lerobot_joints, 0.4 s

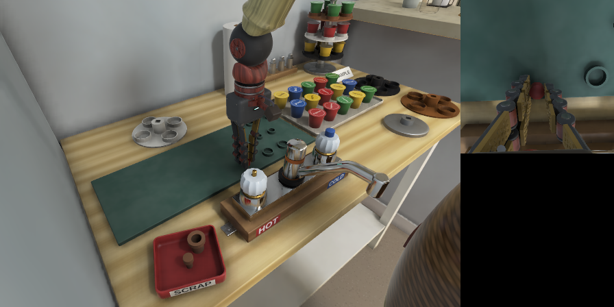R joints -12 24 40 88 0 27 12, 569 112 49, 1 0 -100, -1 -100 0, 19. Torso joints 414. Camera 174 451 471, 63 -46 -62, -60 -80 -2
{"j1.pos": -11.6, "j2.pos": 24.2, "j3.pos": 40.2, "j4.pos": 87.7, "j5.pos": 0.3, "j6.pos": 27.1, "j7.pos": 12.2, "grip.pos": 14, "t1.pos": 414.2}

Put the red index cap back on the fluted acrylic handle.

{"j1.pos": -13.9, "j2.pos": 15.1, "j3.pos": 38.4, "j4.pos": 93.7, "j5.pos": 0.2, "j6.pos": 32.3, "j7.pos": 14.5, "grip.pos": 6, "t1.pos": 414.2}
